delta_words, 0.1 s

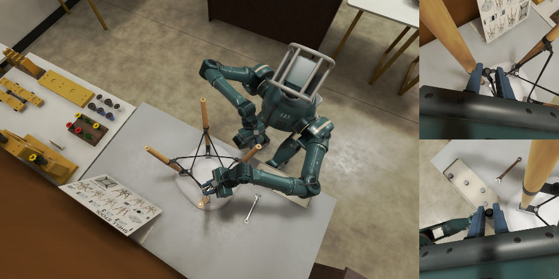R 160 1015 397, 24 81 -53, -89 -3 -45, 16. L -70 955 192, -70 71 -13, -18 0 98, 25. Base. Camera 2003, -5 91 40, 100 6 0

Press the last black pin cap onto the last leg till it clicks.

R left 53 up 34 away 3 cw 5 tipleft 2 close 15 L right 0 B500500500
